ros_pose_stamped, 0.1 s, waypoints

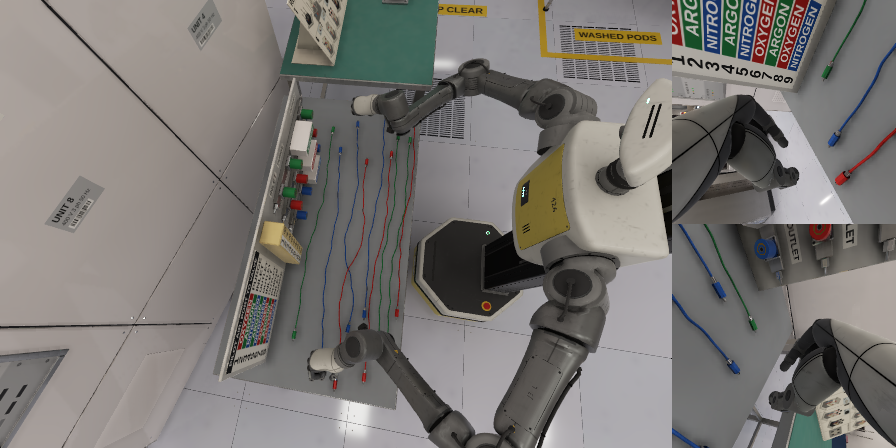R 642 -428 874, 6 -63 -78, 100 10 -1, 20, tips 14 24 134, 16 74 136, 6 47 80, -11 44 71. L 628 542 875, -3 61 -79, -100 -2 3, 19, tips 14 -24 134, 16 -73 136, 7 -47 81, -11 -44 72. Base. Camera 546 369 1877, 12 -29 -95, -98 -16 -7
right_pose: {position: {x: 0.6420, y: -0.4279, z: 0.8740}, orientation: {x: 0.632, y: 0.700, z: -0.227, w: 0.245}}
right_gripper: {position: 0.0197}
right_thumb: {thumb_x: 0.0142, thumb_y: 0.0244, thumb_z: 0.1343}
right_index: {index_x: 0.0165, index_y: 0.0739, index_z: 0.1356}
right_middle: {middle_x: 0.0065, middle_y: 0.0466, middle_z: 0.0799}
right_ring: {ring_x: -0.0107, ring_y: 0.0436, ring_z: 0.0714}
left_pose: {position: {x: 0.6283, y: 0.5423, z: 0.8746}, orientation: {x: -0.672, y: 0.666, z: 0.240, w: 0.217}}
left_gripper: {position: 0.0195}
left_thumb: {thumb_x: 0.0143, thumb_y: -0.0244, thumb_z: 0.1343}
left_index: {index_x: 0.0164, index_y: -0.0735, index_z: 0.1359}
left_middle: {middle_x: 0.0066, middle_y: -0.0466, middle_z: 0.0806}
left_ring: {ring_x: -0.0110, ring_y: -0.0439, ring_z: 0.0716}
base: {forward: 0.0000, left: 0.0000, turn_left: 0.000}

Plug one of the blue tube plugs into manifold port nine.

right_pose: {position: {x: 0.6617, y: -0.4246, z: 0.8290}, orientation: {x: 0.622, y: 0.689, z: -0.251, w: 0.274}}
right_gripper: {position: 0.0002}
right_thumb: {thumb_x: 0.0151, thumb_y: 0.0349, thumb_z: 0.1322}
right_index: {index_x: 0.0174, index_y: 0.0622, index_z: 0.1326}
right_middle: {middle_x: 0.0064, middle_y: 0.0467, middle_z: 0.0789}
right_ring: {ring_x: -0.0106, ring_y: 0.0436, ring_z: 0.0713}
left_pose: {position: {x: 0.6546, y: 0.5365, z: 0.8296}, orientation: {x: -0.675, y: 0.631, z: 0.281, w: 0.260}}
left_gripper: {position: 0.0000}
left_thumb: {thumb_x: 0.0148, thumb_y: -0.0345, thumb_z: 0.1323}
left_index: {index_x: 0.0174, index_y: -0.0619, index_z: 0.1323}
left_middle: {middle_x: 0.0066, middle_y: -0.0467, middle_z: 0.0797}
left_ring: {ring_x: -0.0110, ring_y: -0.0439, ring_z: 0.0715}
